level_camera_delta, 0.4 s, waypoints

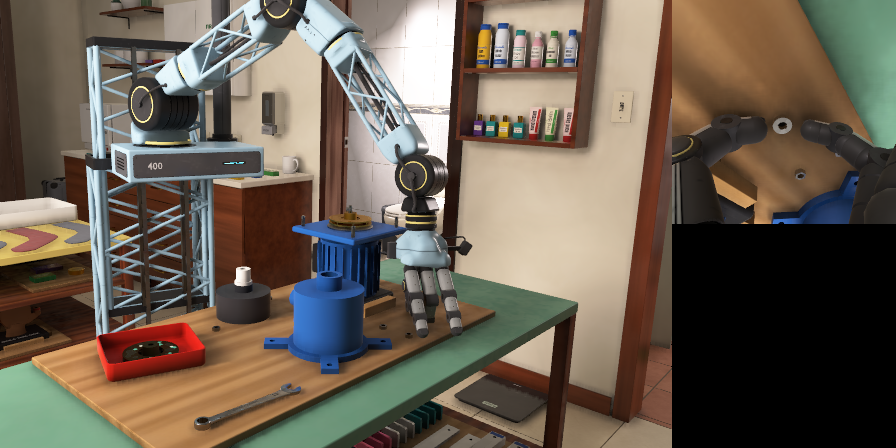R 172 422 1130, 2 99 -12, 14 -12 -98, 32, tips 0 -29 157, 30 125 157, 0 27 160, -30 123 159. Base. Camera 1240, 0 21 98, 100 -2 0

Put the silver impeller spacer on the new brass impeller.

R500501499500500500488t500504501i500500500m500492500r500502498 B500500500
